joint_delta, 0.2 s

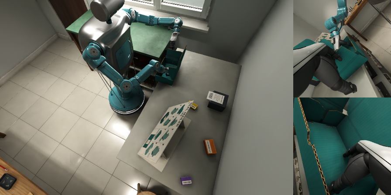R joints 53 8 -68 89 24 -68 34, 491 71 794, 1 1 -100, 80 60 1, 67, tips 15 -10 124, 14 100 125, 6 44 69. L joints 23 54 -4 94 106 -83 -80, 449 323 892, 18 -28 -94, -5 95 -29, 53, tips 15 -1 124, 15 -93 126, 6 -44 74. Torso joints 271. Base. Camera 744 -709 1805, -27 44 -86, 90 44 -6

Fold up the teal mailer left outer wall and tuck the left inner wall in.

R493502495490498510497497t500503501i502501500m500500502 L615456417420508434552501t500500500i500500500m500500500 B500500500
